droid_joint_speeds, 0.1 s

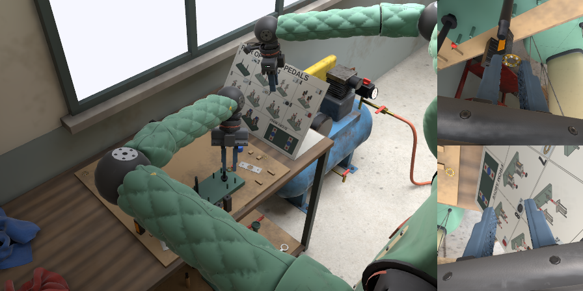R joints 105 60 -112 93 97 -90 5, 782 -494 231, -16 -8 -98, 44 -90 0, 34. L joints 90 5 -104 84 -76 99 -150, 688 -148 140, -30 34 -89, -75 -66 0, 20. Torso joints 635. Camera 86 550 1050, 51 -55 -66, -74 -67 -1

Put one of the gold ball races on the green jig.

[-0.16, -0.22, -0.14, 0.07, 0.06, 0.01, 0.27, 0.69, 0.11, 0.30, 0.02, 0.10, -0.01, 0.08, -0.20, 1.00, -0.003]
